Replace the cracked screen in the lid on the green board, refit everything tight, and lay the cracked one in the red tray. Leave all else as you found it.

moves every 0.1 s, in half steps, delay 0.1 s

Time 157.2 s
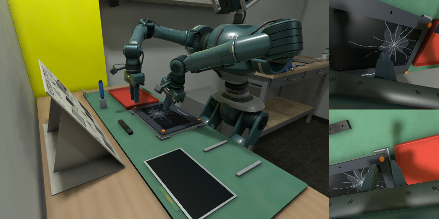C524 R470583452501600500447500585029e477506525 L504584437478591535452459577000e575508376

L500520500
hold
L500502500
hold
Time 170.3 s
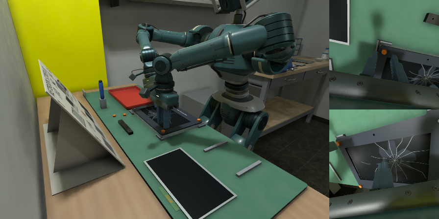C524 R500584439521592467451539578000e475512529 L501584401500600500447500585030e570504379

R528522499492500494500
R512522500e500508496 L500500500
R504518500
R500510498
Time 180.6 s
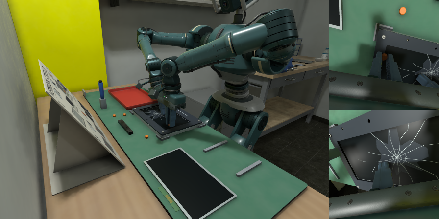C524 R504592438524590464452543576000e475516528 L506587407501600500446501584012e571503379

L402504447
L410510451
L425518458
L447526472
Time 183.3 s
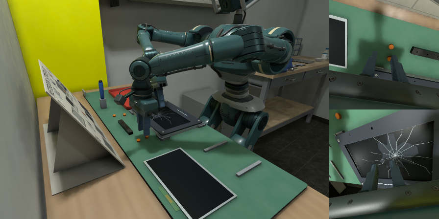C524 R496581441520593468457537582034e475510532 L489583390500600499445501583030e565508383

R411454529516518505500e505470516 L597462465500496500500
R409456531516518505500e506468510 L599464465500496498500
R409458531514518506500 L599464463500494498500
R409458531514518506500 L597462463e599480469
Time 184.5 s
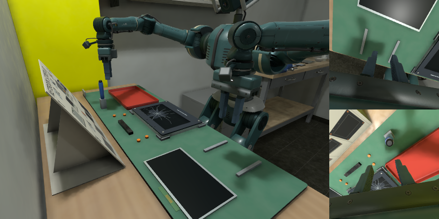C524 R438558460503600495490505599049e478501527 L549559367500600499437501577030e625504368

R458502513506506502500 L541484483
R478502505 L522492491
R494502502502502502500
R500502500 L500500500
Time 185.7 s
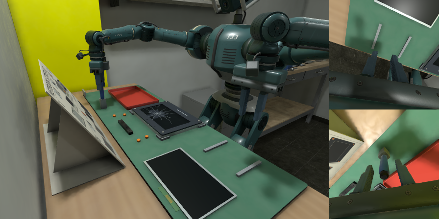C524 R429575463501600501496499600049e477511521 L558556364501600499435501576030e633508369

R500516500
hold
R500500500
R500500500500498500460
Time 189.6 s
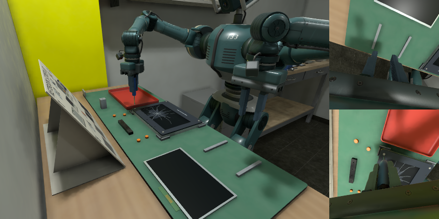C524 R469570451501600500544499590017e480497524 L558556364501600499435501576030e633508369

R500500500500582500500
R500498500500598500500
R500498502500598500500e510480496
R500500502500598500500
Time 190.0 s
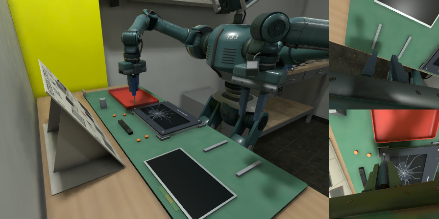C524 R469570451501600500581499558017e480495524 L558556364501600499435501576030e633508369

R502500500500598500500
R502500500500598500500
R500500500500598500500
R500500500500598500500e502494498
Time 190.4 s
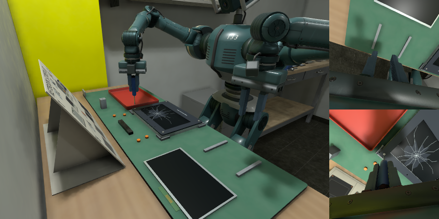C524 R470570451501600500599499488017e483491523 L558556364501600499435501576030e633508369

R500498500500598500500
R500500500500598500500e500500500
R500500498500598500500
R500500498500598500500e500502498
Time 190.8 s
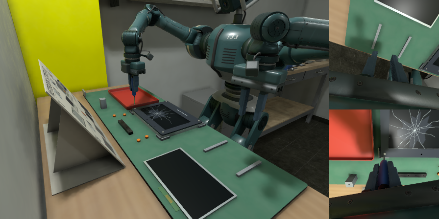C524 R470570451501600500566499425017e483490522 L558556364501600499435501576030e633508369

R500498500500592500500e498502500
R502500500500558500500
R500500500500520500500
hold
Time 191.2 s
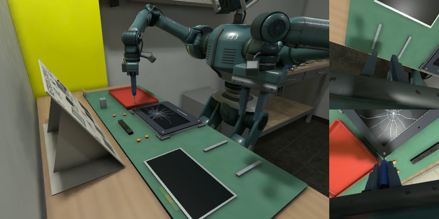C524 R470570451501600500510499401017e483490522 L558555364501600499435501576030e633508369

R500500500
R500502500
R500516500500502500500
R500528498500504500500
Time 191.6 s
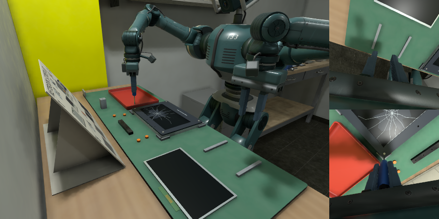C524 R470571451501600500509499400017e483490522 L558556364501600499435501576030e633508369

R502530498
R502522500500502500500
R500512500
hold
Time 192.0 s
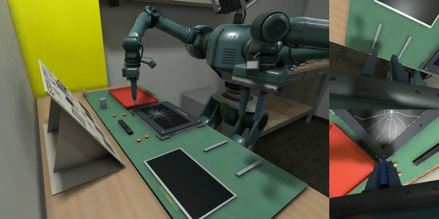C524 R470575451501600499507499400017e482492521 L558555364501600499435501576030e633508369

hold
R500510500500456500500
R498512500500414500500
R498512500500398500500
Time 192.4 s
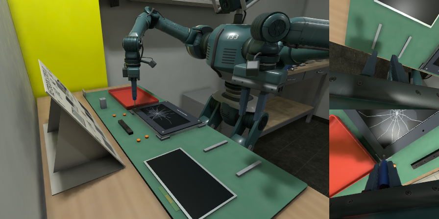C524 R470575451501600500537500407017e481494521 L558556364501600499435501576030e633508369

R498514500500396500500
R498514500500396500500
R498514500498396500500
R498514500498396500500e492518506
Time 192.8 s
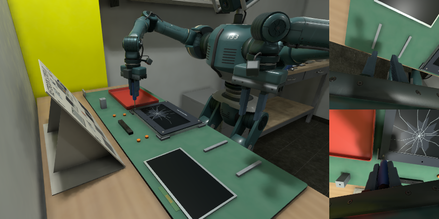C524 R470575451501600500591499458017e479498523 L559556364501600499435501576030e633508369

R498514500500396500500e494516504
R498514498500396500500e494518504
R498514500500396500500e492522506
R498514500498396498500e492522506
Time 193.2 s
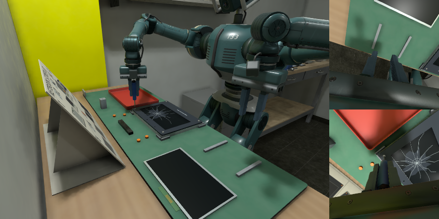C524 R470575451500600501594499534017e478501524 L559556364501600499435501576030e633508369

R498514500498396498500e494518506
R498514498500396500500
R500514498500396500500
R500514500500396500500
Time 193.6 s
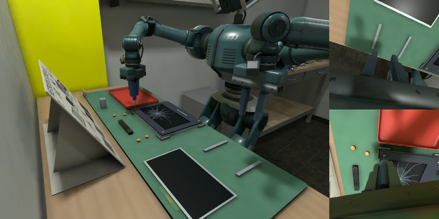C524 R470575451501600501544499590017e478504524 L558555364500600499435501576030e633508369

R500514500498396498500
R498514500500396498500e496514504
R500514500500396498500e496514502
R500514500500396500500e496514502
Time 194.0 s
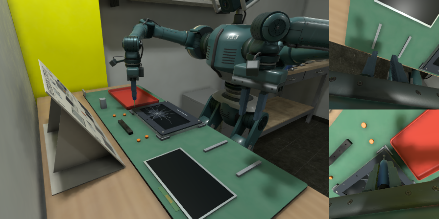C524 R470575451501600500478500598017e477506525 L558555364500600499435501576030e633508369

R500514500500396500500e496516502
R500514500500396500500e498512502
R498514500500402498500
R498514500500438498500
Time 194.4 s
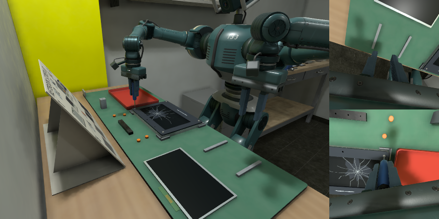C524 R470575451501600500413501548017e476508525 L559556364501600499435501576030e633508369

R500514500500478500500
R500514500
R500514500500498500500
hold
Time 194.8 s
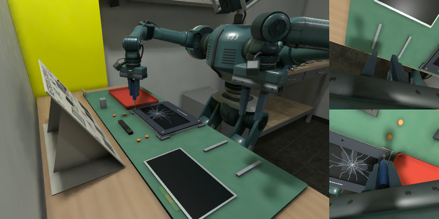C524 R470575451501600500408501540017e476508525 L558555364501600499435501576030e633508369

hold
R500502500
R500490500500508500500
R500488500500544500500
R500492500500582500500
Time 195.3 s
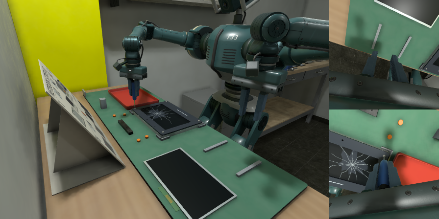C524 R470575451501600500409501541017e476508526 L558556364501600499435501576030e633508369

R500498500500600500500
R498500500498604500500e502486500
R500500500498606500500
R502500500500604500500
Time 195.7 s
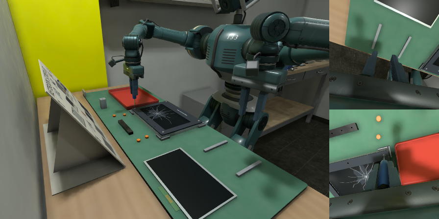C524 R470574451501600500456500590017e477506526 L558555364501600499435501576030e633508369

R500500500500604500500
R498498500500604500500e504486498
R500500502500604498500
R500500500500604500500
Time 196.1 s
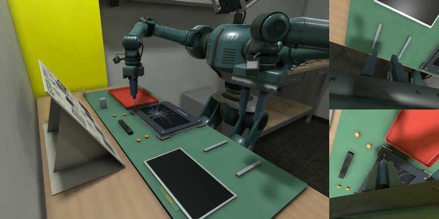C524 R470574451501600500542499591017e478503525 L558556364501600499435501576030e633508369

R500500500500604500500e506484496
R500500500500606500500
R500500500500606500500
R500500500500604500500
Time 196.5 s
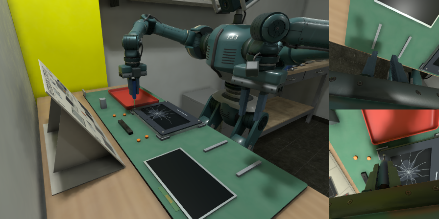C524 R470574451501600500594499534017e479500524 L558556364501600499435501576030e633508369

R500500500500604500500e506482496
R500500500500604500500
R500500500500604500500
R500500500500604500500
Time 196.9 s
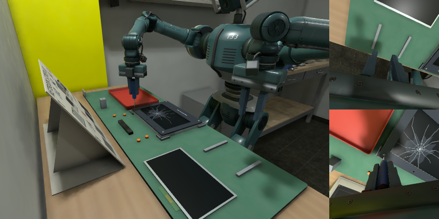C524 R470574451501600500594499467017e480497523 L558555364501600499435501576030e633507369

R500498500500604500500e512476492
R500500502500606500500
R500500500500606500500
R500500500500604500500e502498496
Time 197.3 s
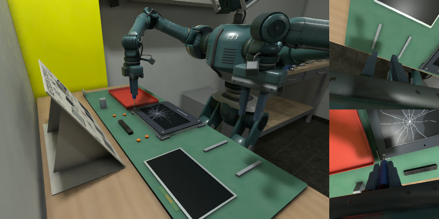C524 R470574451501600500543499410017e482493522 L558556364501600499435501576030e633508369

R500500500502604500500
R500502500502596500500e500500498
R500510500500560500500
R500520500500514500500e490522504
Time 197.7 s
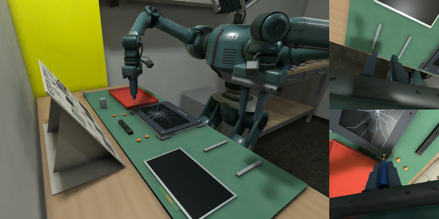C524 R470574451501600500469501405017e482492521 L558555364501600499435501576030e633508369

R500516500500460500500e490524504
R498510500500418500500
R498510500500398500500
R498510500500394500500
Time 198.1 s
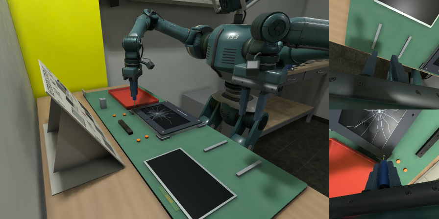C524 R470575451501600500499500400017e480497522 L558556364501600499435501576030e633508369

R498510500500394500500
R498510500498392500500
R498510500498392500500
R498510500500392500500e494516504
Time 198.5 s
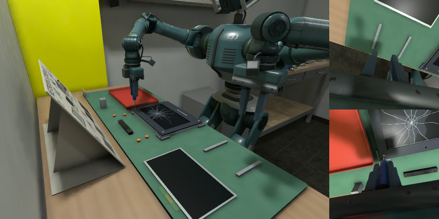C524 R470575451501600500563500422017e479500523 L558556364501600499435501576030e633508369

R498510500500392500500e496512502
R498510500500394500500e496514504
R498510500498394500500e494518504
R498510500500392500500e494518504
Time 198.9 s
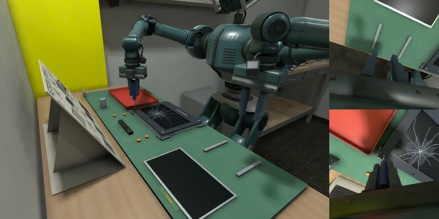C524 R470575451501600500600499499017e478503525 L558556364501600499435501576030e633508369

R498510500500392500500e496514502
R498510500500394500500
R498510500498394500500
R498510500500394500500
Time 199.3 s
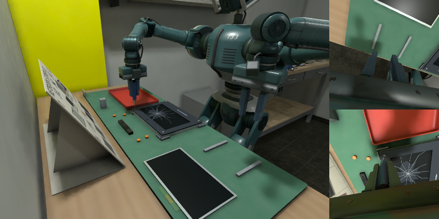C524 R470575451501600500577499563017e477505525 L558556364501600499435501576030e633508369

R498510500500392500500
R500510500500392500500
R500512500500394500500e498508502
R500512500500394500500
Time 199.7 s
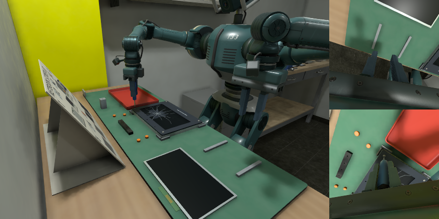C524 R470575451501600500510500600017e476508526 L558556364501600499435501576030e633508369

R498512500500392500500
R498512500500392500500
R498512500500392500500
R498512500500400500500
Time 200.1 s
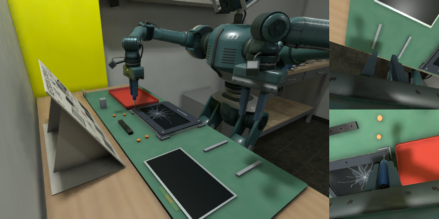C524 R470575451501600500429501571017e476510526 L558556364501600499435501576030e633508369

R498512500500436500500
hold
hold
hold
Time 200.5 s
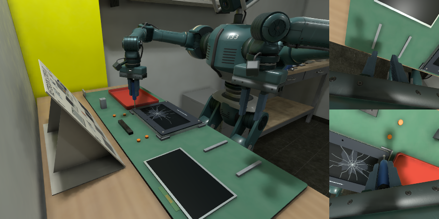C524 R470575451501600500408501540017e476511526 L558556364501600499435501576030e633508369

R498500500e502490500
R500490500500506500500
R500488500500542500500
R500492500500582502500
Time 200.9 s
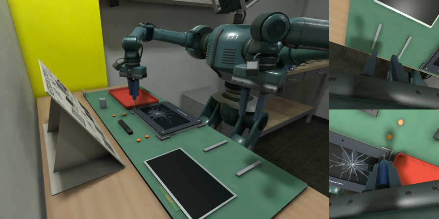C524 R470575451502600500409501542017e476510526 L558556364501600499435501576030e633508369

R500498500500600500500
R500500500500604500500
R500500500500604500500
R500500500500604500500e504484498
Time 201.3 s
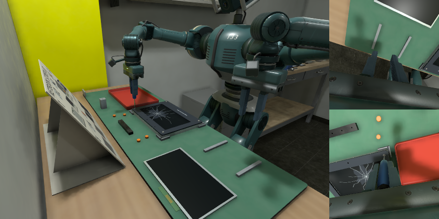C524 R470574451501600500465500594017e476508526 L558556364501600499435501576030e633508369

R500500500500604500500
R500500500500606500500
R500500500500604500500
R500500500498604500500
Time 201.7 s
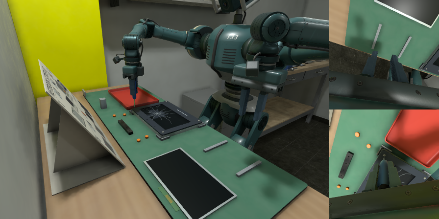C524 R470574451501600500532499595017e477506525 L558556364501600499435501576030e633508369

R500500500498606500500
R500500500500606500500e504484496
R500500500500604500500
R500500500500604500500
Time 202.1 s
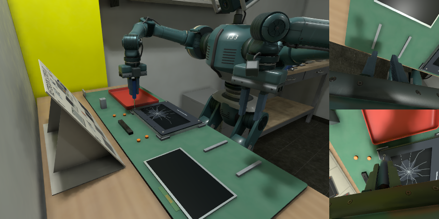C524 R470574451501600500590499544017e478503525 L558555364501600499435501576030e633508369

R500500502500604500500
R500498500500604500500e506484496
R500500500500606500500
R500500500500606500500
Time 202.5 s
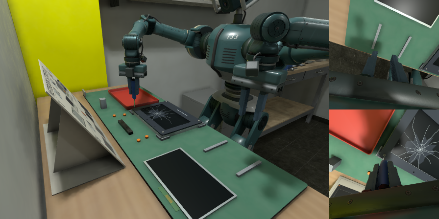C524 R470574451501600500591499458017e479500524 L558556364501600499435501576030e633508369

R500500500500604500500e508482494
R500500500500604500500
R500498500500606500500
R500500500500606500500
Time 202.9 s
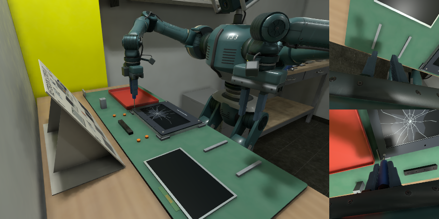C524 R470574451501600500544500410017e480497523 L558556364501600499435501576030e633508369

R500500500500604500500
R500502500500598498500e510480492
R500510500500560500500
R500518500500514500500
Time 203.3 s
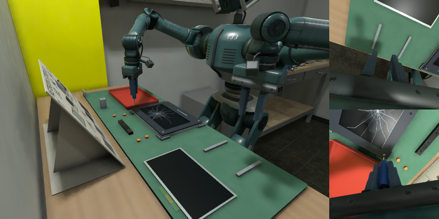C524 R470574451501600500463500407017e482493521 L558555364501600499435501576030e633508369

R500516500500460500500
R500514500500416500500
R500514500500398500500
R500514500500394498500
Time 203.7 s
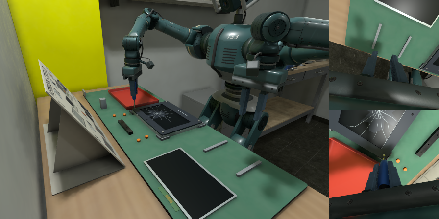C524 R470575451500600500499500400017e481496522 L558556364501600499435501576030e633508369

R498514502500392498500
R500514502500392500500
R500514502500394500500e494516504
R498514502500394500500
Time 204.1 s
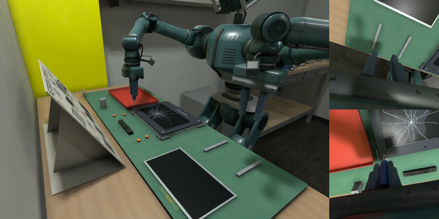C524 R470575451500600500570499429017e479499524 L558556364501600499435501576030e633508369

R498514502502392500500
R498514502502392500500
R498514502500392500500
R498514502500392500500
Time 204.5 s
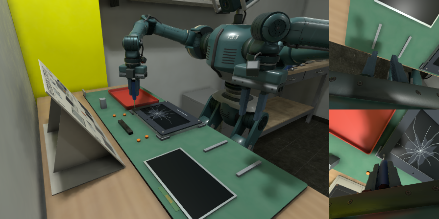C524 R470575451501600500600499500017e478503525 L558556364501600499435501576030e633508369

R498514502500394500500e496514502
R496514502502394500500e496514500
R496514502502394500500e496516500
R496514502500394500500e496516502
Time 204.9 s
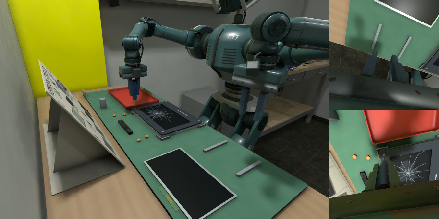C524 R470575451501600500571499571017e477505525 L558555364500600499435501576030e633508369

R496514502500392500500e496516504
R496514500500392502500e496516502
R496514500500394502500e496516502
R496514500500394502500e496516502
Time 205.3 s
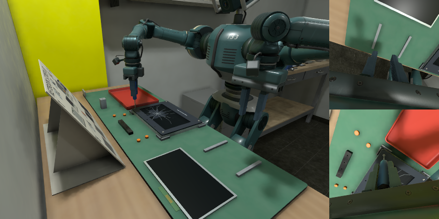C524 R470575451502600500510500600017e477507525 L558555364500600499435501576030e633508369

R496514500500392502500e496516502
R496514500500392500500e498512504
R496514500498392500500e498510504
R498514500498400502500
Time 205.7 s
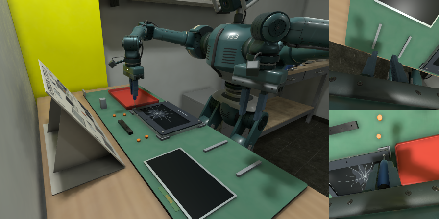C524 R470575451502600500429501570017e476509526 L559556364501600499435501576030e633508369

R498514500500438502500
R498514500500476500500
hold
hold
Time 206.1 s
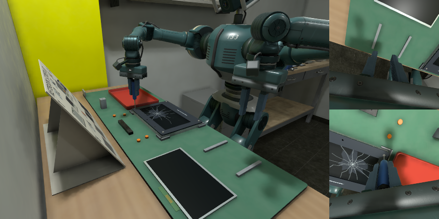C524 R470575451501600500408501540017e476510526 L558555364501600499435501576030e633508369

R498502500
R498490500500506500500
R498488500500542500500
R500492500500582502500
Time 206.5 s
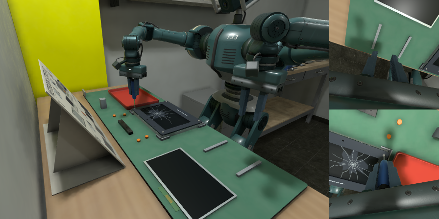C524 R470574451502600500411501545017e476509526 L558556364501600499435501576030e633508369

R500498500500600502500
R500500500498604500500
R500500500498604498500e502488500
R500500500500604498500
